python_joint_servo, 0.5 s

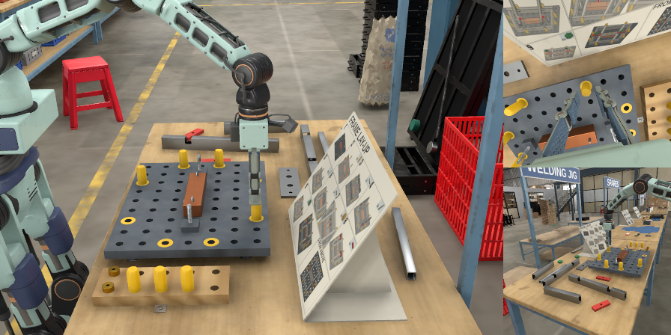R joints 3 62 -27 64 29 59 -32, 640 -184 933, 0 0 -100, 0 -100 0, 37. Torso joints 451. Base. Camera 634 -1331 1523, 0 91 -42, 100 -1 -2
arm.servo_j([0.051, 1.088, -0.478, 1.125, 0.499, 1.037, -0.554])
arm.gripper.move(0.037)
torso.move(0.451)
base.move(0.000, 0.000, 0.000)

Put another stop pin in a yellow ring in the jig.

arm.servo_j([0.177, 0.907, -0.483, 1.378, 0.465, 0.972, -0.760])
